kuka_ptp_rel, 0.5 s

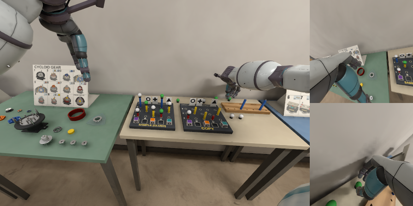R joints -42 104 50 63 57 -68 95, 634 -965 867, -1 -13 -99, -7 -99 13, 28, tips 21 34 153, 34 82 154, 9 83 154. L joints 118 19 -54 105 55 -115 65, 717 -41 1208, 0 0 -100, -100 0 0, 119, tips 22 14 152, 30 -130 154, 6 -130 154. Torso joints 383. Base. Camera 229 -45 1351, 71 -42 -56, -50 -86 0

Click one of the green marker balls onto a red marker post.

R: PTP_REL {A1 -1.39, A2 0.63, A3 -0.65, A4 -0.67, A5 0.64, A6 1.43, A7 1.03}
R: GRIP(16.7)
R: SET_thumb({thumb_x 1.1, thumb_y 3.3, thumb_z 0.1})
R: SET_index({index_x -0.9, index_y -3.7, index_z 0.2})
R: SET_middle({middle_x 1.0, middle_y -3.8, middle_z 0.1})
